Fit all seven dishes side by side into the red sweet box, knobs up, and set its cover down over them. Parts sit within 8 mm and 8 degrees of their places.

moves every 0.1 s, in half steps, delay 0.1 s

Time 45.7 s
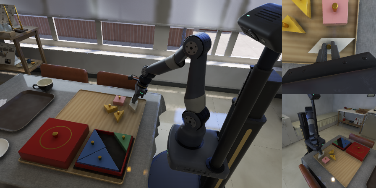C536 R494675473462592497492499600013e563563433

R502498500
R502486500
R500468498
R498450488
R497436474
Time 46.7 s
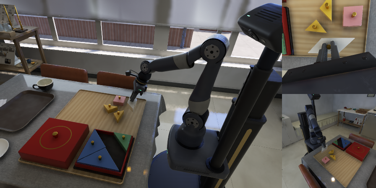C536 R492658456462592498492499600013e577561420

R488498396
R488498396
R486500397
R486500397
R486500397
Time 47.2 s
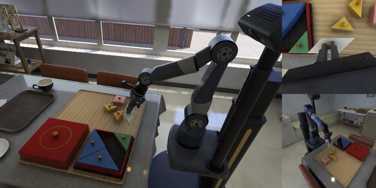C536 R488657425462592498492499600013e584561418

R486498397
R486500397
R486500397
R486500397
R487498401
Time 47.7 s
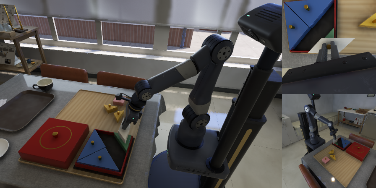C536 R485657397462592498492499600013e579561419

R488500405
R490500418
R491500432
R493500454
R496500470
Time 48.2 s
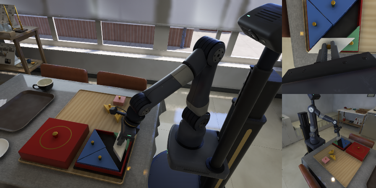C536 R482657375462592497492500600013e569562414

R499498486
hold
hold
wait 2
R501498504
hold
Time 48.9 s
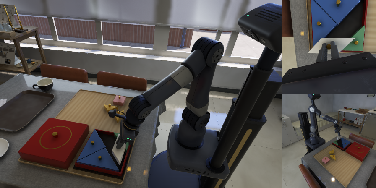C536 R482657372462592497492500600013e567562412

hold
hold
R500506502
R500514502
R500522502
R500528502
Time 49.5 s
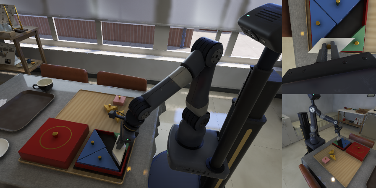C536 R482659372462592497491500600013e567562412

R500532502
R500532502
R500528500
R502524500
R504520499
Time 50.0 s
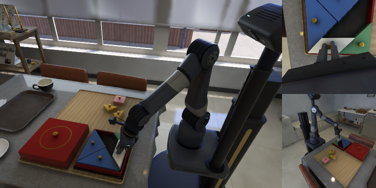C536 R481668372462592497491500600013e562563409

R504516499
R504512499
R504508499
R502502502
hold
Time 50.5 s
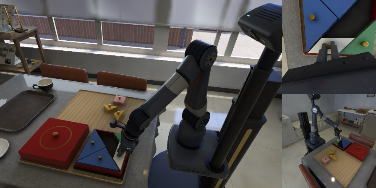C536 R482672372462592497491500600013e560564408

hold
R500500502500500498540
R500500502500500498540
R500500502500500500540
R500496500500500500540
R502484500500500500535
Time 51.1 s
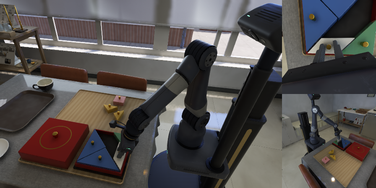C536 R482672372462593497491500600031e560564408

R501470506
R497464529500502500500
R492466556500504500500
R489476582500506500500
R488488598500508500500
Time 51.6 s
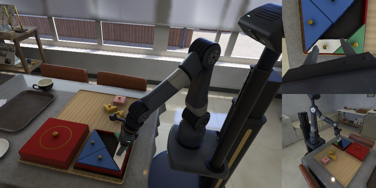C536 R482666376462593497492500600066e565562412

R487496604500508500500
R487500604500508502500
R487502604500508502500
R489504604502508500500
R487504604502508500500
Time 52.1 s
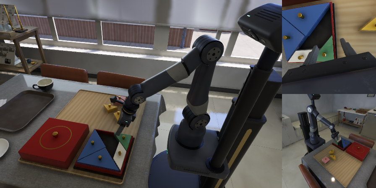C536 R478664405462592499500501600066e569562417

R485504605500508500500
R487506600500508500500
R488508596502508500500
R491510581502506502500
R492512567502506502500
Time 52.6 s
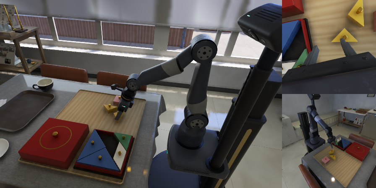C536 R474665432462593502507500600066e565562421

R497514545
R497512525
R498506511
hold
R502500502
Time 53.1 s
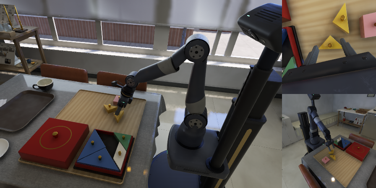C536 R473668443462592504509500600066e560563424

hold
R500502500500500500460
R500514500500500500460
R500528502500500500460
R502530502500500500460
R502524500500500500460
